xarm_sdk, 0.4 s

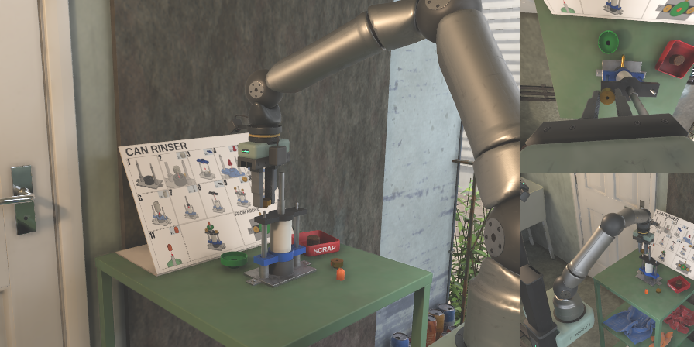R 571 -26 174, 0 0 -100, 13 -99 0, 27. Camera -201 701 450, 72 -67 -20, -68 -73 1
arm.set_servo_cartesian([571.1, -26.1, 173.9, 179.9, 0.2, 7.6])
arm.set_gripper_position(210)

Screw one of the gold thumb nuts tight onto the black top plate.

arm.set_servo_cartesian([571.2, -26.1, 166.3, 179.9, 0.1, 7.6])
arm.set_gripper_position(0)
